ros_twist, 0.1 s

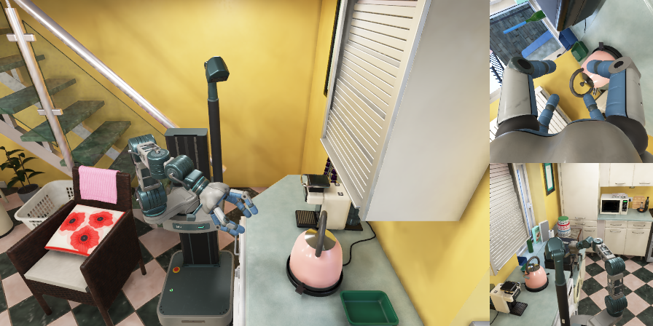R 513 304 1254, 32 78 -54, -94 22 -25, 79, tips 0 -49 157, 49 0 157, 0 49 157, -49 0 157. Camera 1165 311 1862, -86 0 -52, 0 100 0

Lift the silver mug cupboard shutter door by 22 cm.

twist: {linear: {x: -0.076, y: 0.199, z: 0.059}, angular: {x: 0.27, y: -0.41, z: 0.44}}
gripper: {position: 0.080}
thumb: {thumb_x: 0.000, thumb_y: 0.000, thumb_z: 0.000}
index: {index_x: 0.000, index_y: 0.000, index_z: 0.000}
middle: {middle_x: 0.000, middle_y: 0.000, middle_z: 0.000}
ring: {ring_x: 0.000, ring_y: 0.000, ring_z: 0.000}
